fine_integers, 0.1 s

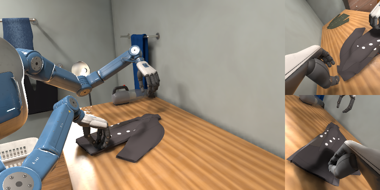R 372 315 29, 2 2 -100, 53 85 3, 0, tips 20 57 173, 27 70 178, 5 68 176, -18 74 173, -40 76 156. L 488 780 186, 1 -1 -100, -82 57 -2, 50, tips 21 -31 177, 29 -103 177, 6 -102 178, -18 -103 173, -39 -105 155. Camera 932 -525 572, -32 90 -29, 94 32 -5
37227,31493,2912,8687,30082,423,0,1978,5683,17345,2687,7028,17774,546,6802,17561,-1822,7370,17288,-3983,7624,15581,48847,78042,18608,-14525,27826,-279,5045,2139,-3071,17678,2946,-10252,17749,614,-10240,17763,-1764,-10299,17256,-3939,-10523,15532

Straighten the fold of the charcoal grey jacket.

37464,31179,3998,9632,29893,276,3913,2178,3183,17645,2887,9728,17874,546,10402,18061,-1822,9870,17288,-3983,10124,15581,48837,78042,18615,-14526,27826,-279,5045,2159,-3086,17679,2949,-10245,17752,618,-10226,17762,-1761,-10306,17253,-3931,-10530,15529
